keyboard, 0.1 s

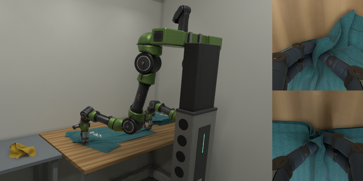R 126 630 1881, 0 100 0, 72 0 -69, 2, tips 0 -7 146, 12 12 147, -12 13 147. L -337 631 1527, 0 100 0, -51 0 86, 1, tips 0 8 145, 12 -10 147, -12 -11 146. Base. Camera 1449, 1 16 99, 100 -5 0

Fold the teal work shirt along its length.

R> r1 x2 thumb 0 18 -15 index 0 -15 -9 middle 0 -16 -9 L> r1 x1
